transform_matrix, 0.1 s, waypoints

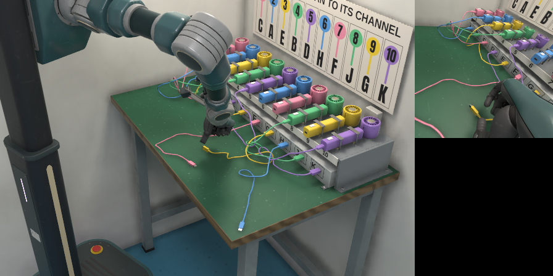R 294 -315 64, -12 29 -95, 96 29 -3, 11, tips 17 28 107, 18 66 107, 7 43 74, -10 41 66, -22 39 59. Base. Camera -665 -1125 892, 64 54 -55, 65 -76 0
matrix: -0.263 0.957 -0.120 0.294 0.914 0.287 0.285 -0.315 0.308 -0.035 -0.951 0.064; gripper: 0.011; thumb: 0.017 0.028 0.107; index: 0.018 0.066 0.107; middle: 0.007 0.043 0.074; ring: -0.010 0.041 0.066; little: -0.022 0.039 0.059
base: 0.000 0.000 0.000

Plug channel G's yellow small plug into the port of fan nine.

matrix: -0.197 0.975 -0.099 0.294 0.930 0.218 0.296 -0.313 0.310 -0.034 -0.950 0.063; gripper: 0.012; index: 0.017 0.066 0.108; little: -0.021 0.040 0.059
